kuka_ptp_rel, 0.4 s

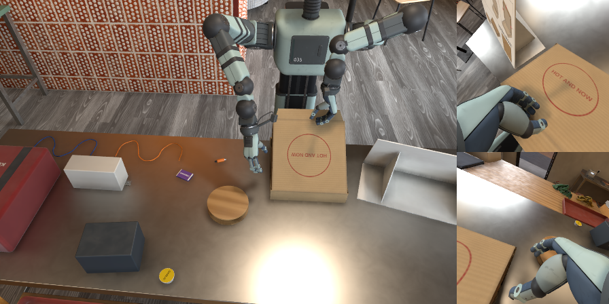R joints 127 29 29 101 24 -4 5, 557 -171 142, -14 42 -89, 93 -26 -27, 70, tips 12 -2 104, 20 81 105, 6 81 105, -8 33 56. L joints 129 17 68 119 62 -22 101, 406 20 215, 8 -64 -77, -6 -77 64, 20, tips 13 -23 104, 18 -56 105, 3 -56 105, -10 -56 102. Torso joints 794. Base. Camera 1387 -186 1016, -70 -9 -71, -9 100 -4

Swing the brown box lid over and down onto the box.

R: PTP_REL {A1 -4.88, A2 -10.55, A3 3.38, A4 -8.37, A5 -0.63, A6 -7.51, A7 -3.00}
R: GRIP(69.8)
L: PTP_REL {A1 -6.17, A2 -0.79, A3 -1.00, A4 5.99, A5 -1.67, A6 9.15, A7 5.43}
L: GRIP(20.5)
